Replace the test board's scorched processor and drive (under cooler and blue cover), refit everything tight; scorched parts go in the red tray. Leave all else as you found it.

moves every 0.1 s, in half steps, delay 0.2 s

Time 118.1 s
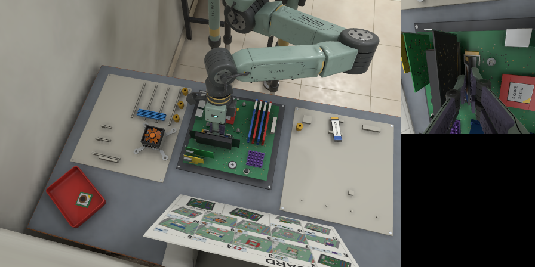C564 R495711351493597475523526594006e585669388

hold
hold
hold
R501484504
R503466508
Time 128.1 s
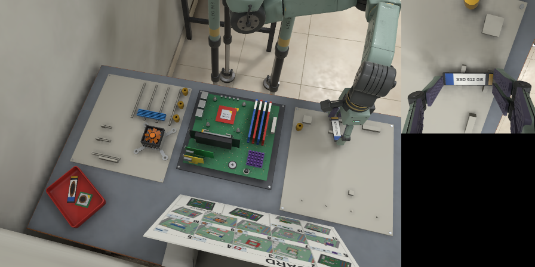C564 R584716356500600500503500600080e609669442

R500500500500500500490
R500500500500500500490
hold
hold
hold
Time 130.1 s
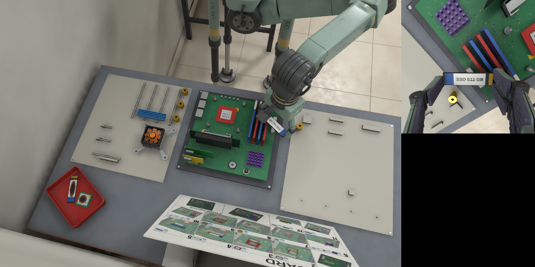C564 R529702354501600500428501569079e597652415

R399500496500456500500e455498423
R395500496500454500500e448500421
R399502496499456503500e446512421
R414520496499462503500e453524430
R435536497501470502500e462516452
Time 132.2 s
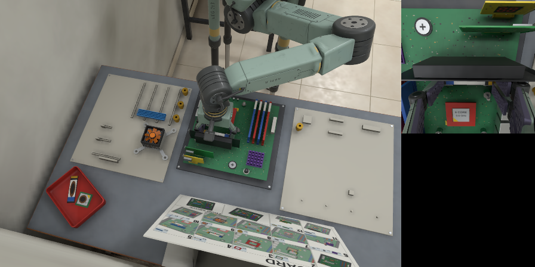C564 R495712352500600500403500524084e579657386

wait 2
R497484503
R489470510500500500517
R464474531e479486488
R437486551e462508464
R421496559e448508454
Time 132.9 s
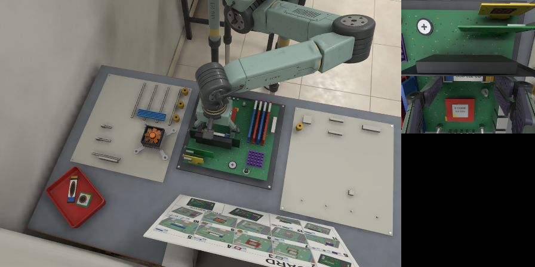C564 R493708354500600500403500524087e577654385

R414500559e436492456
R412502551e424498452
R402502542e411512444
R400504528e404506453
R398504518
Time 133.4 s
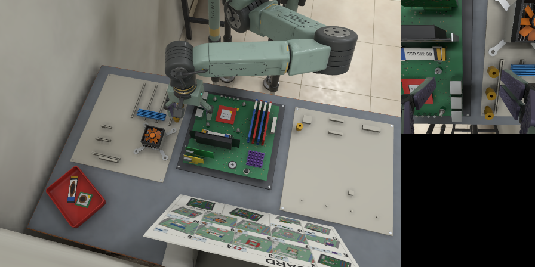C564 R468707370501600499403501524101e558655372

R405502511
R420502506
R446510502
R475518500
hold
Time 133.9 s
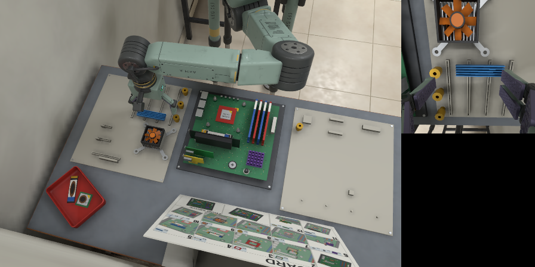C564 R446708373501600500403501524101e535653366

R498504501
hold
hold
R499512498
R499524498
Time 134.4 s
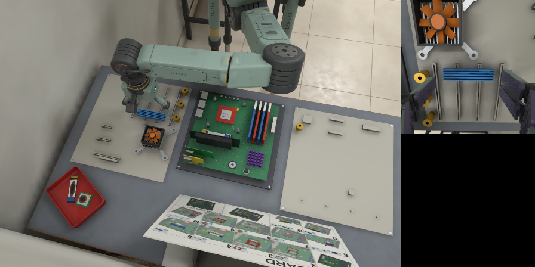C564 R444710373500600500403500524101e534654366

R500528500
R501524502
R500514500
hold
hold
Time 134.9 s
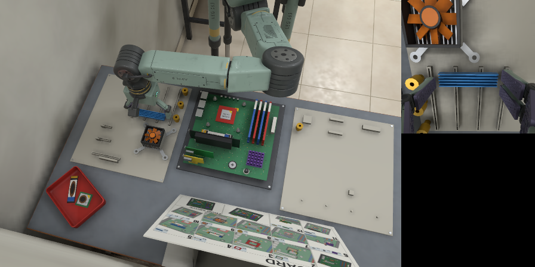C564 R444716373500600500403500524101e534656365

R500500500500500500460
R500500500500500500460
R500500500500500500460
R500500500500500500460
R500500500500500500460
R500500500500500500490
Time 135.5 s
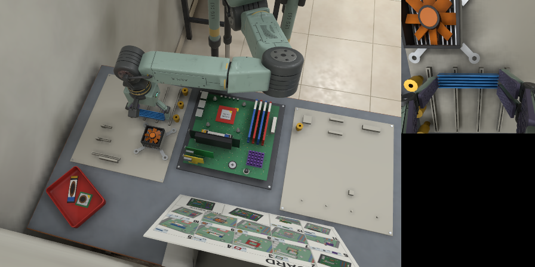C564 R444716373500600500403500524092e534657365

R500500500500500500490
R500500500500500500490
hold
hold
hold
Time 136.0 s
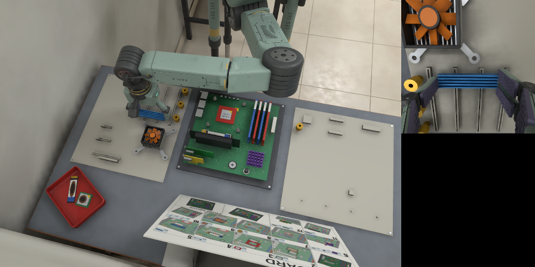C564 R444716373500600500403500524091e534657365

hold
R500486500
R504470501
R523456499
R546452497
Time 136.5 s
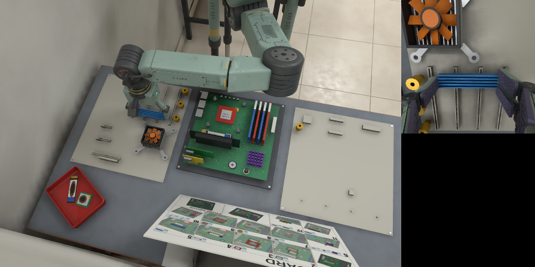C564 R444713373500600500403500524091e534655365

R572466494e569500517
R590486490
R596498484
R596498478
R591498469
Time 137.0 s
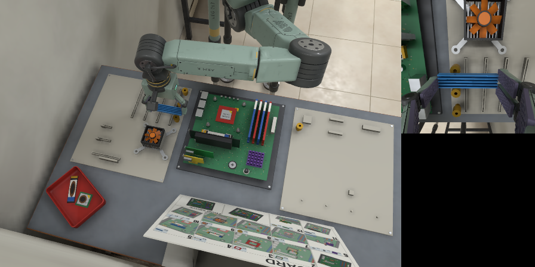C564 R467706370499600499403500524091e554655371

R589498459
R584496448
R579498439
R566506446
R553516457
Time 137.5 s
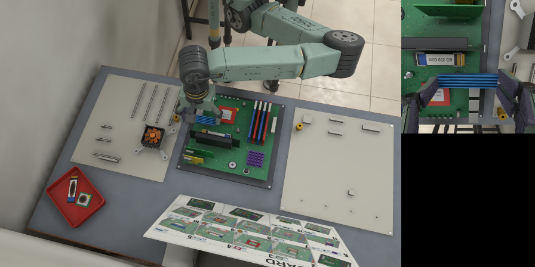C564 R489705357499600500403499524091e574661380

R531522474e519526506
R511522490e508520499
R501514497
hold
hold
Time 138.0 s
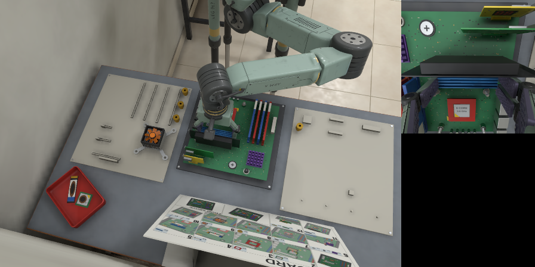C564 R495710352500600500403500524091e579666382

hold
R500506500
R500510500
R500512500
R500512500
hold
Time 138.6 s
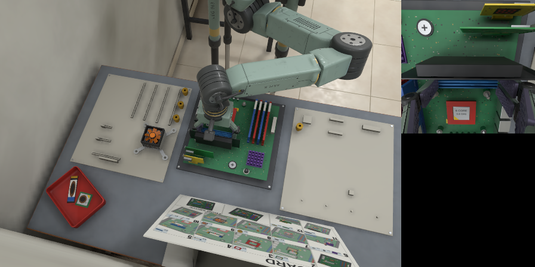C564 R495711352500600500403500524091e579667382

hold
R500510500
R500516500
R500520500
R500526500
hold
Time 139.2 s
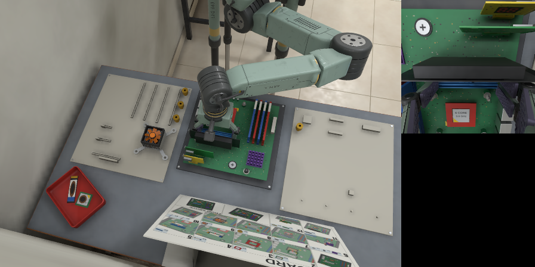C564 R495712352500600499403500524091e579667382

hold
R500516500
R500508500
R500502500
R500496500
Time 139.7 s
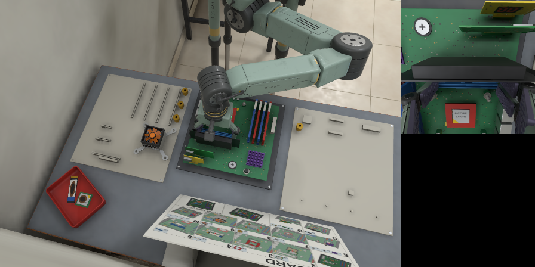C564 R495712352500600499403500524091e579667382

R500494500
hold
hold
R500494500502500499510
R500494500502500499509
hold
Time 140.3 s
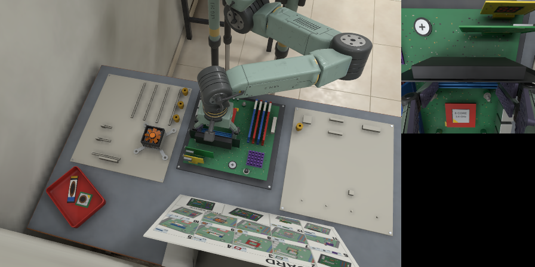C564 R495712352500600500403500524091e579667382

R500502500
hold
hold
R500484500
R495464504500500500470
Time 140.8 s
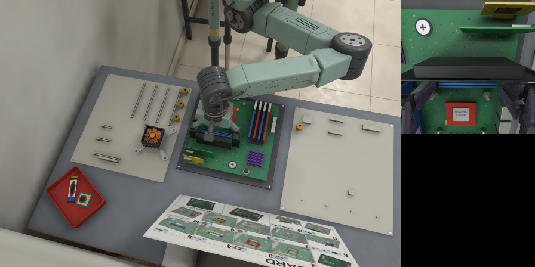C564 R495711352500600500403500524100e579667382

R474446517
R452442531
R431462545
R416488550
R404504539
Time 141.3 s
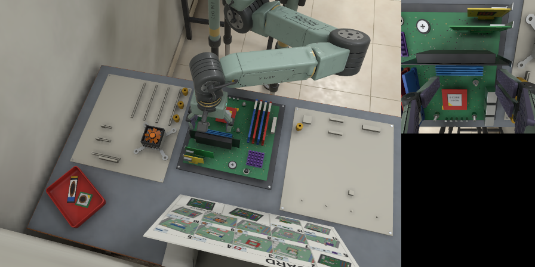C564 R488700357500600500403500524082e571658379

R400508515
R404508484e410494459
R406506460e409502461
R419506447e420506470
R433506447
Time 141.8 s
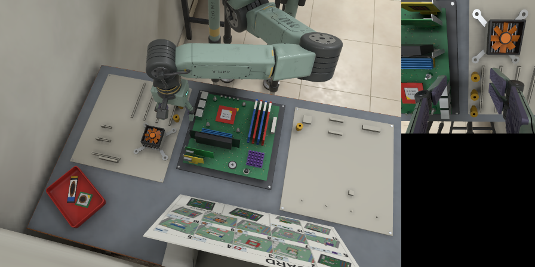C564 R459701360501600501403500524070e548654369

R452504457
R469504472
R487502487
hold
hold
